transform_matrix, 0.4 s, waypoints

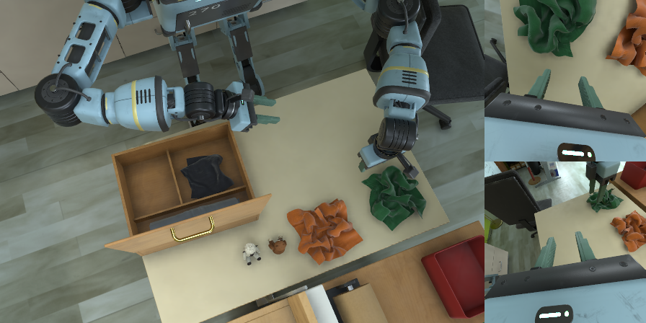R 470 9 1026, 15 83 -53, 98 -18 1, 39. L 658 240 908, -1 4 -100, 5 -100 -4, 55. Base. Camera 902 -242 2017, -31 13 -94, 35 94 1
right matrix: 0.087 0.984 0.154 0.470 0.522 -0.177 0.834 0.009 0.848 0.008 -0.529 1.026; gripper: 0.039
left matrix: 0.999 0.053 -0.007 0.658 0.054 -0.998 0.038 0.240 -0.004 -0.039 -0.999 0.908; gripper: 0.055
base: 0.000 0.000 0.000

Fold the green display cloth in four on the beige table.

right matrix: 0.087 0.984 0.154 0.470 0.521 -0.176 0.835 0.009 0.849 0.008 -0.528 1.026
left matrix: 0.999 0.045 0.002 0.682 0.045 -0.998 0.035 0.244 0.004 -0.035 -0.999 0.834
